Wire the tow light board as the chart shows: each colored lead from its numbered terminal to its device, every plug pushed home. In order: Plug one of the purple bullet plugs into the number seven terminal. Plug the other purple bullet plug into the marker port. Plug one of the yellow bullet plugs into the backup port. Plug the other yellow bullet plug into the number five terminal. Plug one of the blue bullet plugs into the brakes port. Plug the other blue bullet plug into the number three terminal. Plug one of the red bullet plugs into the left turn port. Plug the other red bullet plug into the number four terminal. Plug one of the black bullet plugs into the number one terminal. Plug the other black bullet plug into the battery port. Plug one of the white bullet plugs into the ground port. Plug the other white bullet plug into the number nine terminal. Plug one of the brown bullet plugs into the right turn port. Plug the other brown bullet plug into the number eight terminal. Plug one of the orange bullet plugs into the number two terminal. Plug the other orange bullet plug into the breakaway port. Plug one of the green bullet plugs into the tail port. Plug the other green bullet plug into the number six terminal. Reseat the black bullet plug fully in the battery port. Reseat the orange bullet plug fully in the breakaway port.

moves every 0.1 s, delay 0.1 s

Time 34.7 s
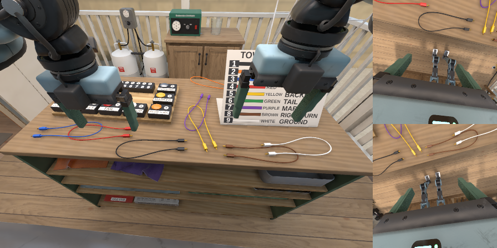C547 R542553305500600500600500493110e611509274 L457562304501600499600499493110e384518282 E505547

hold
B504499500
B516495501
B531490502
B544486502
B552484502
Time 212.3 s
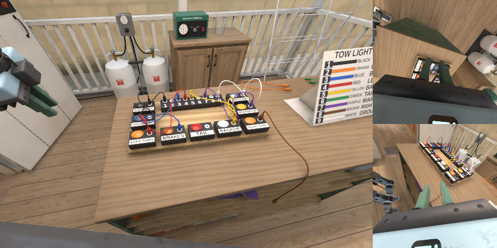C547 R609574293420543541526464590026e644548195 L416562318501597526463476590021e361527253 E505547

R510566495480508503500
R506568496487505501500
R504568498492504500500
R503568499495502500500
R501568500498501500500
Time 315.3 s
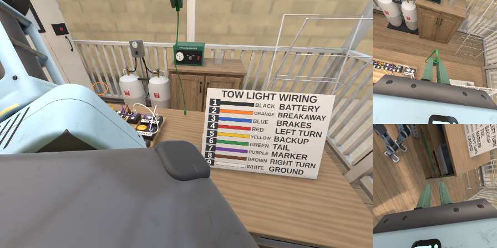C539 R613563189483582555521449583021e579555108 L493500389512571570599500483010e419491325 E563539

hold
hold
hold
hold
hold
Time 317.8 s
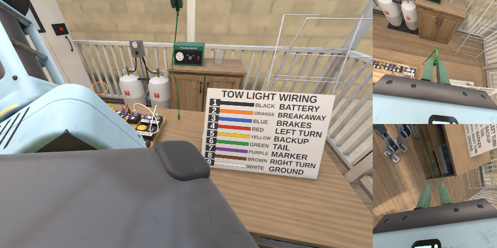C539 R613563189483582555521449583021e579555108 L493500389512571570599500483010e419491325 E563539

hold
hold
hold
hold
hold
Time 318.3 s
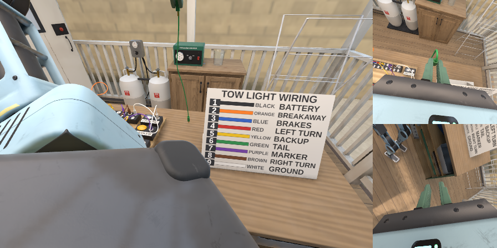C539 R613563189483582555521449583021e579555108 L493500389512571570599500483010e419491325 E563539

hold
hold
hold
L504503500
L508506501
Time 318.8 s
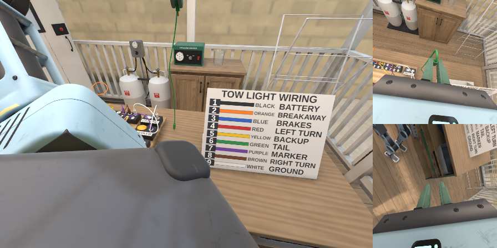C539 R613563189483582555521449583021e579555108 L493500389512571570599500483010e419491325 E563539

L513510502
L516513502
L516516502
L515518502
L512519502
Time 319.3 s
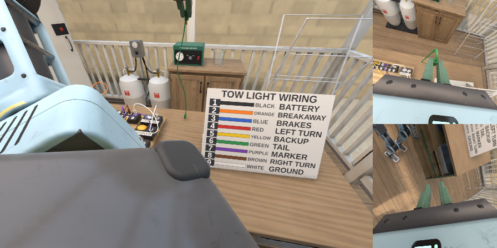C539 R613563189483582555521449583021e579555108 L500507390512570570599500483010e423490327 E563539

L509518501
L506516501
L504515500
L503513500
L502511500
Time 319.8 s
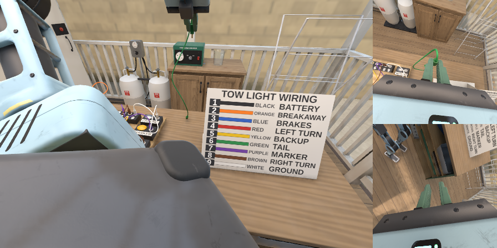C539 R613563189483582555521449583021e579555108 L504516391512570570599500483010e424492330 E563539

L501510500499500500500
L501509500
hold
L500502500
hold
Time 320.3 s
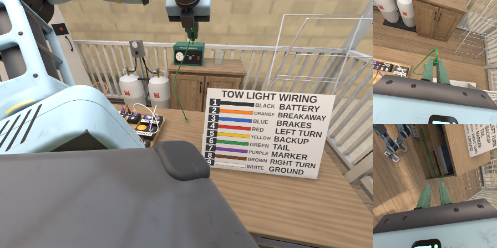C539 R613563189483582555521449583021e579556107 L505520391512571569599500483010e424493331 E563539

hold
hold
hold
hold
hold
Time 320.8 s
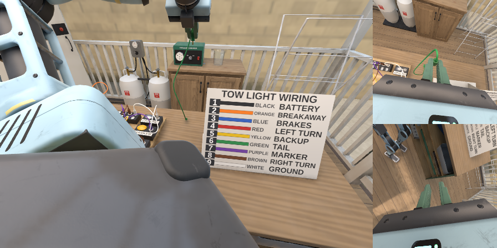C539 R613563189483582555521449583021e579555108 L505520391512571569599500483010e424493331 E563539

hold
hold
L490499502501498500500
L479498505501495500500
L468497507500492500500
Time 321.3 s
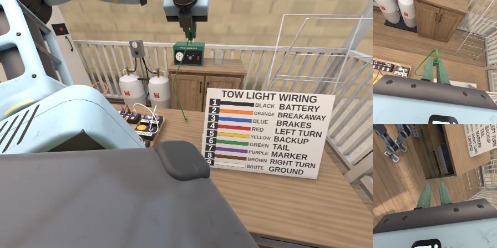C539 R613564189483582555521449583021e578555108 L502520392510570570599500485010e423493331 E563539

L459496508500489500500
L450496510501487500500e478504485
L444497511501485501500
L442498511501485501500
L442499511501484501500
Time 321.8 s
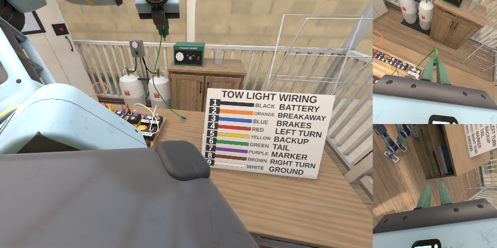C539 R613564189483582555521449583021e579556108 L477518396495570572600500507010e413497325 E563539

L441501512502484500500e480513488
L442503511501485500500e480519493
L443507511501487500500
L443510511501488501500
L444515511501489501500e481522492
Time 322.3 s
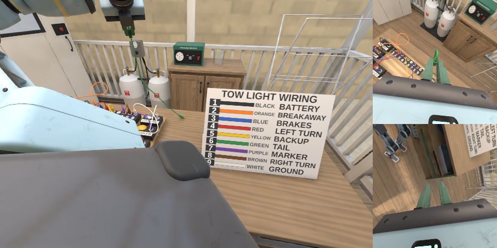C539 R613563189483582555521449583021e579555107 L446519402476568569594500533010e402504318 E563539

L447519510501489500500e482525495
L451527510501489500500
L454533510501489501500
L461539508500491500500
L468544507500495500500
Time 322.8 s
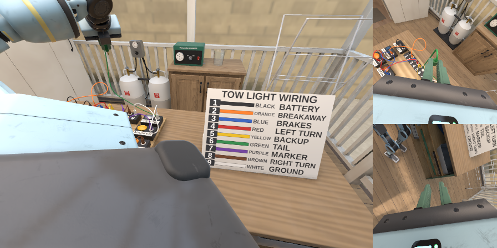C539 R613564189483582555521449583021e579556107 L418533407462566564586500551010e393514313 E563539

L477550506500499500500
L485554505500501500500
L492555503500502500500
L496556502500503500500
L498556502500504500500
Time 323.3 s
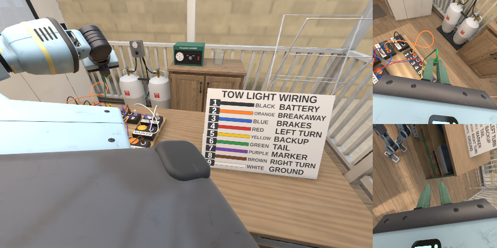C539 R613564189483582555521449583021e579556107 L408561410461566564586500552010e388523309 E563539

L499556502499505500500e496519501
L500552501499505500500e498512503
L501547500499505500500e500508504
L501538500500505500500
L501533500500504499500
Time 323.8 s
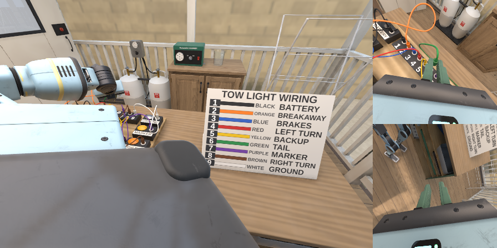C539 R613564189483582555521449583021e579555107 L408589410467567567590500544010e387530310 E563539

L500525500500503499500
L500519500499502500500
L500510500
L501503501500501500500
hold
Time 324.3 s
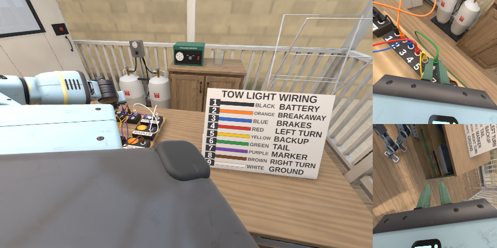C539 R613563189483582555521449583021e579555107 L408599410470567568592500540010e387533312 E563539

hold
hold
hold
hold
hold
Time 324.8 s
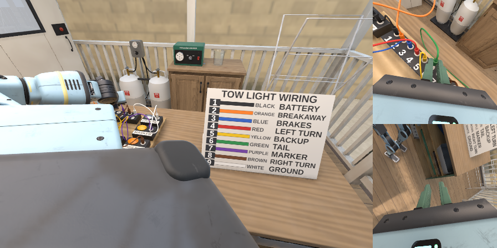C539 R613564189483582555521449583021e579556108 L408599410471567568592500540010e387533312 E563539

hold
L499488500
L499474499
L500462499
L500457500e499485491
L500454500
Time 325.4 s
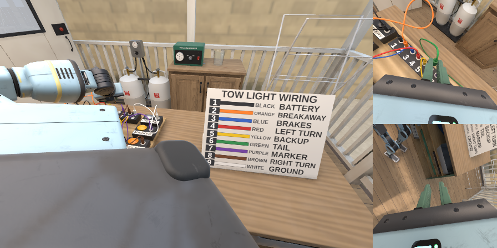C539 R613564189483582555521449583021e579556108 L408587410471567568592500540010e386529310 E563539

L500455500
L499464500
L500473500
L500486500
hold
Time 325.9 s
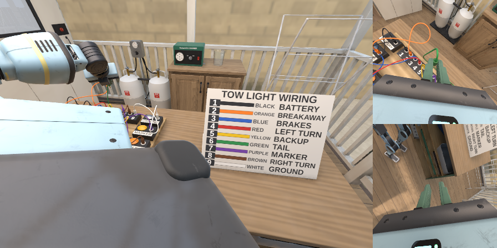C539 R613564189483582555521449583021e579556108 L408568410471567568592500540010e387522306 E563539

L499500501
hold
L500500500
hold
L501500500
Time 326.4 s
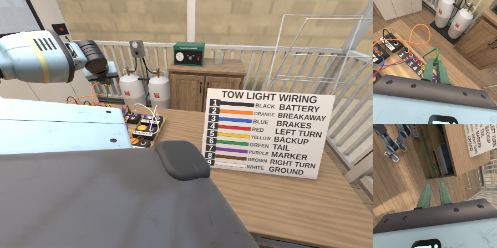C539 R613564189483582555521449583021e579556108 L408568410471567568592500540010e387521306 E563539

hold
L502500501 B499500502
L504500501 B499501503
L505500501500501500500 B499501504
L507500502 B500501504
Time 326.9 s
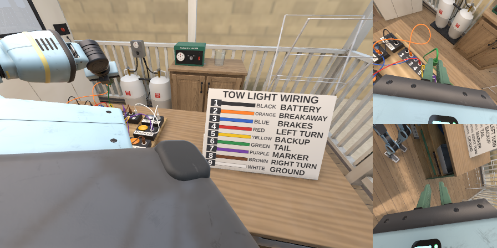C539 R613564189483582555521449583021e579556108 L409568411471567568592500540010e388521307 E563539

L510500503500501500500 B499500505
L511500503500501500500 B499500507
L512499503500502500500 B499501508
L513499504500502500500 B499501509
L515501505500502500500 B498501509
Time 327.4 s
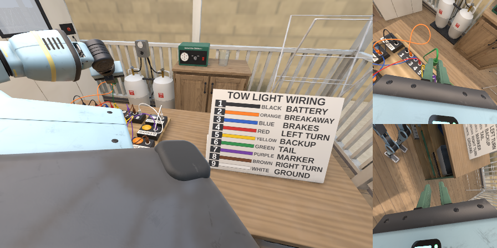C539 R613564189483582555521449583021e578556107 L415567412473567569593500537010e389521310 E563539

L517500504501502500500 B498501511
L518499503501502500500e504504510 B498501512
L519499504500503500500e505504511 B498501513
L521500505500503500500e506503512 B498501513
L522500505500503500500 B498501514
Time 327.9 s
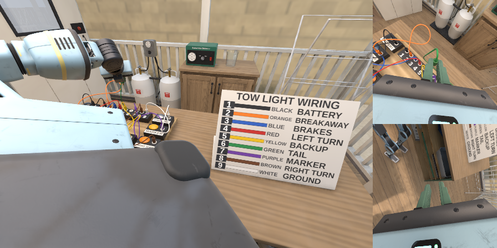C539 R613563189483582555521449583021e578555107 L424567414476567570594500533010e391522315 E563539

L524500505500503500500 B498502515
L525499505500503500500 B497502516
L527500505500504500500 B497502517
L528500504500504500500 B497502517
L529499504500504500500 B497502518
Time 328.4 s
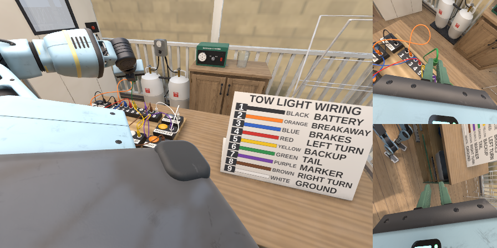C539 R613563189483582555521449583021e578556107 L437567417480567571596500527010e396523322 E563539

L530500504500504500500 B497501519
L531500504500504500500 B497501520
L533499503500504500500 B497502520
L534499503500504500500 B497502521
L534500504500504500500 B497502522
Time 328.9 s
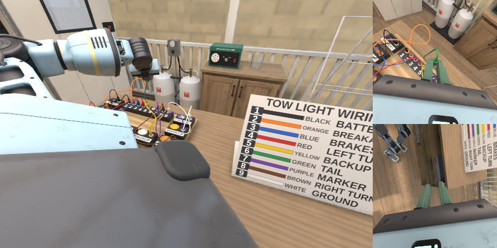C539 R613563189483582555521449583021e578556107 L454567419485567572598500520010e402525332 E563539

L535500503501504500500 B496502522
L536499501501505500500 B496503523
L536499500500505500500 B496503523
L537500501500505500500 B496502524
L538500500500505500500 B496502524
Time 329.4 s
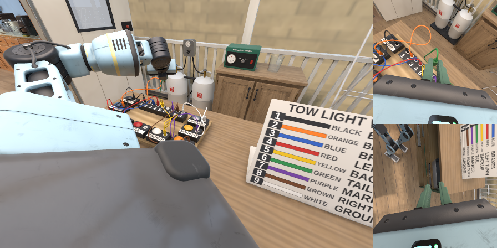C539 R613563189483582555521449583021e578556107 L473567421491567573599500512010e411530342 E563539

L539499498500505500500 B496502524
L539499498500505500500 B496502524
L540500498501505500500 B496502525
L541500497501505500500 B496503526
L540500496500505500500 B496503525
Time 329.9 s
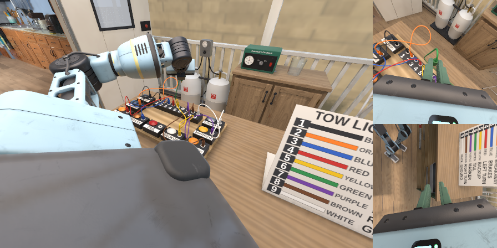C539 R613563189483582555521449583021e578556107 L494567420498567574600500503010e424538352 E563539

L540499495500505500500 B496502525
L540499494500505500500 B496502526
L541499493500505500500 B496502526
L540499493501505500500e533514508 B496503525
L540500492501505500500 B496503525
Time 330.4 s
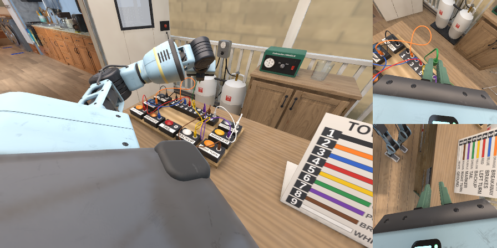C539 R613563189483582555521449583021e578556107 L516567417505568574600500494010e441550359 E563539

L539500492500505500500 B496502526
L539501491500505500500 B496502526
L539499489501505500500 B496502525
L538499489500505500500 B496503525
L538499489500505500500 B496503525
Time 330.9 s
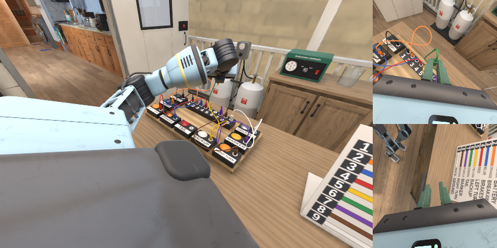C539 R613564189483582555521449583021e578556107 L537568413511567573599500485010e459556362 E563539

L537499489500505499500 B496502524
L536500487500505500500 B496502524
L536499486501505500500 B496502524
L535499487501505500500 B497502523
L534500487500505500500 B497502523
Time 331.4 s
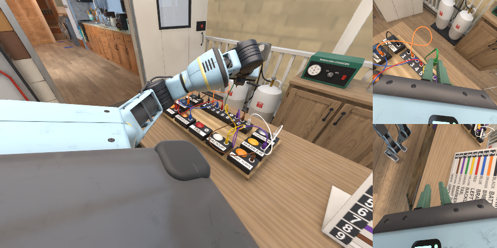C539 R613564189483582555521449583021e578556107 L557568406518567572597500476010e476559360 E563539

L533500486500505500500 B496502522
L532499486500504500500e524497494 B496502522
L530499486500504500500 B497502521
L529499486500504499500 B497502521
L529500486500504499500 B497502520
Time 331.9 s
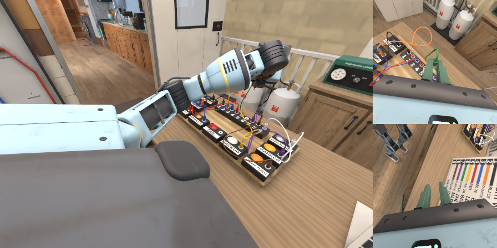C539 R613563189483582555521449583021e578556107 L574567399524567570595500468010e490558357 E563539

L527500486500504500500 B497502519
L525499486501504500500 B497502518
L525499486501504500500 B497502518
L524500487500503500500 B497502518
L523500487500503500500 B497502517
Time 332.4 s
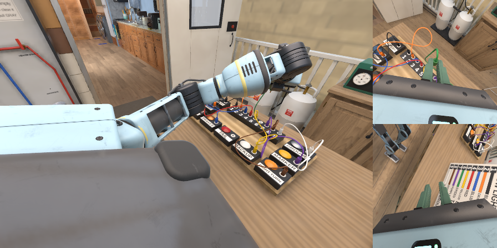C539 R613563189483582555521449583021e578556107 L588567392529567568592500461010e501558352 E563539

L521500487500503500500 B497501516
L519499488500503500500 B498501514
L519499488500503500500 B498501513
L518500489500503500500 B498502513
L516501490e511495492 B498502513
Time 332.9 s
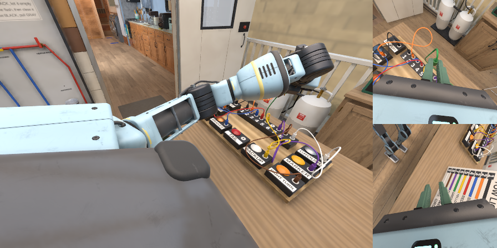C539 R613563189483582555521449583021e578555107 L599567386532567566590500456010e510557347 E563539

L514500490500502500500e508493494 B498501511
L513499491500502500500e508496494 B498501510
L512500491500502500500 B499501509
L511499492500502500500 B499501508
L509499494 B499500507
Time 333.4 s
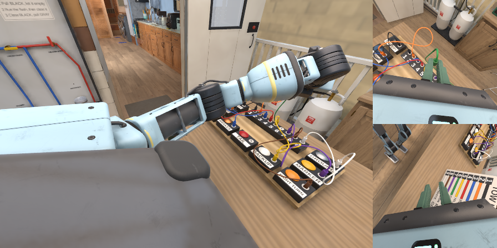C539 R612563189483582555521449583021e578555107 L607567381535567565588500453010e515555343 E563539

L508500494500501500500 B499500506
L506499495 B499500505
L505500496500501500500 B499501504
L503500498 B500501503
L502500499 B500500502
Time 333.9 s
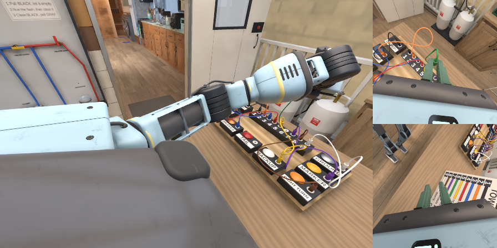C539 R612563189483582555521449583021e578555108 L610567378536567565587500451010e518554341 E563539

L502500499
hold
hold
hold
hold
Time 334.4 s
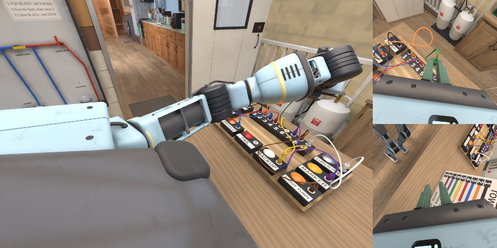C539 R613563189483582555521449583021e579555108 L611567378536567565587500451010e518554340 E563539

E488499
E462497
E428494
L500500500 E396492
E377490
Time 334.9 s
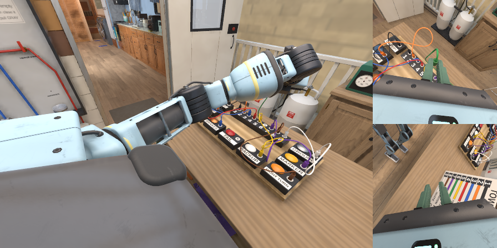C538 R618564209473582551506449586021e599556123 L582567395524567570595500468010e498554341 E553538

E374490
E389492
E419494
hold
hold
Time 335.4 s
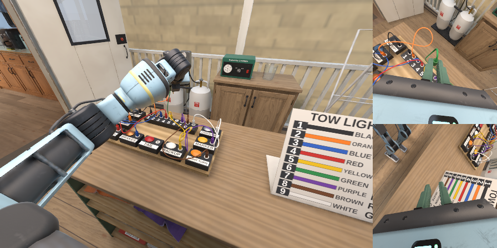C535 R609565276450582528458449575021e640557194 L477568411481568571597500525010e436555320 E520536

hold
hold
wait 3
L501496500501500500500
L501492501501501500500
L502486501502501501500
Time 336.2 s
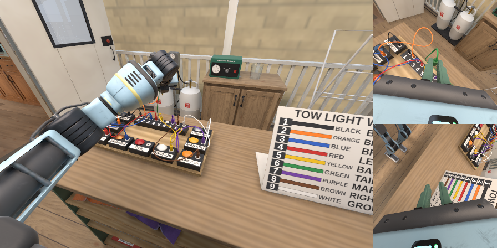C535 R606565280449582526455449573021e641557199 L470568410479567571596500529010e432555318 E517535

L502483501503501501500
L503478501504502501500
L503473502505503501500
L504468502506503501500
L505464502506503501500
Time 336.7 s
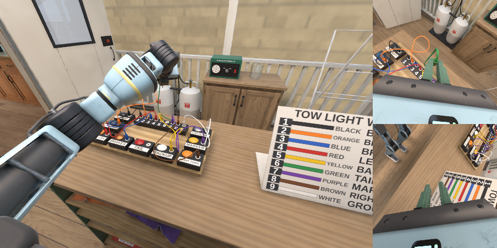C535 R606565280449582526455449573021e641557199 L471558411480563575597500526010e433551318 E517535

L505459502507503501500
L505456502508504502500e501479500
L506451502508504502500
L505446501509504502500
L506445500510505502500
